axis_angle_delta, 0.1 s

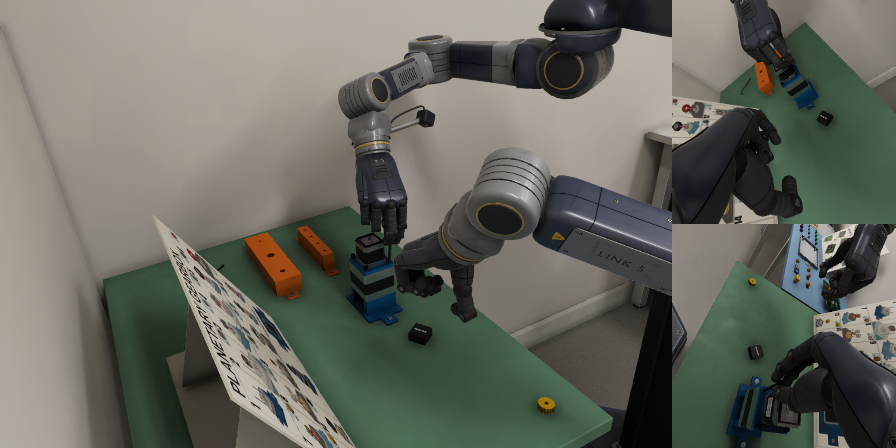R 455 -224 152, 3 -6 -100, 26 96 -5, 0, tips 15 40 125, 24 55 126, 7 55 125, -9 41 64, -21 39 58. L 511 2 171, 0 0 -100, -10 100 0, 27, tips 16 -18 107, 16 -76 108, 6 -44 74, -10 -40 66, -22 -39 60. Base. Camera 845 470 607, -34 -81 -47, -90 43 -9

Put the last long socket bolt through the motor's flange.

right position: 0.0 0.0 0.0; rotation: -0.64 -0.76 -0.10 0.2; gripper: 0.0; thumb: 0.0 0.3 0.0; index: -0.1 -0.1 -0.1; middle: 0.0 -0.1 0.0; ring: 0.0 0.0 0.0; little: 0.0 0.0 0.0
left position: 0.0 0.0 0.0; gripper: 2.7; thumb: 0.0 0.0 0.0; middle: 0.0 0.0 0.0; ring: 0.0 0.0 0.0; little: 0.0 0.0 0.0
base: 0.0 0.0 0.0
